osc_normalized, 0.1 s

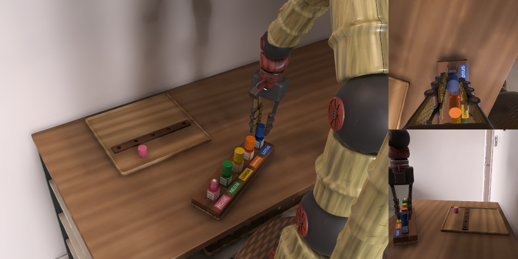R 371 -355 117, 0 0 -100, -100 -6 0, 25. Base. Camera -36 504 878, 47 -61 -65, -77 -63 4

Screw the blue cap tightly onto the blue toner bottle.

[0.000, 0.000, 0.000, -0.004, -0.013, -0.332, 0.71, 0.000, 0.000, 0.000]
